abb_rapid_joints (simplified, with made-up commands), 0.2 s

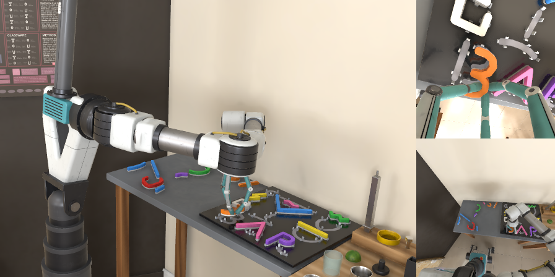R joints 91 75 -88 114 -98 102 -42, 402 -385 57, -14 -22 -97, -15 -96 24, 10, tips 0 -13 199, 9 5 199, -9 5 198. Torso joints 267. Base. Camera -766 -1399 833, 67 66 -32, 71 -70 5
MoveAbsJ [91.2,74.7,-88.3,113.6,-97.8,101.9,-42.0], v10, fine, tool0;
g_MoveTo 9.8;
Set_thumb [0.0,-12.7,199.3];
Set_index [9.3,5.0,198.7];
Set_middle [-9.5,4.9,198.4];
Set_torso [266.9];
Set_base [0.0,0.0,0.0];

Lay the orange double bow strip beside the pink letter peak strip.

MoveAbsJ [91.1,74.8,-88.4,113.8,-98.1,101.9,-41.5], v20, fine, tool0;
g_MoveTo 0.0;
Set_thumb [0.0,3.2,193.4];
Set_index [-0.3,-5.3,193.6];
Set_middle [-2.5,-6.1,194.4];
